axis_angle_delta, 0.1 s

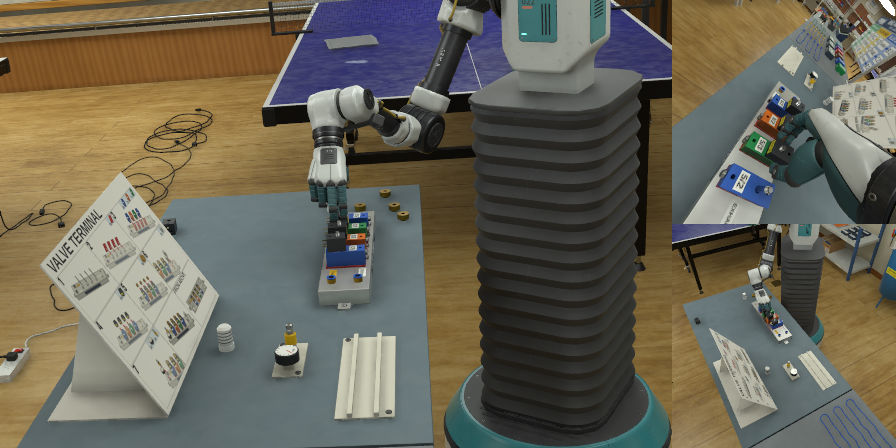R 515 -250 92, 1 0 -100, 86 51 1, 38, tips 15 20 124, 24 73 126, 6 73 126, -10 41 63, -22 40 57. Base. Camera 2030 822 795, -76 -54 -36, -55 83 -9

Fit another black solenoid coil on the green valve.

position: 0.0 0.0 1.0; gripper: 3.8; thumb: 0.0 0.0 0.0; index: 0.0 0.0 0.0; middle: 0.0 0.1 -0.1; ring: 0.0 0.0 0.2; little: 0.0 0.0 0.2
base: 0.0 0.0 0.0
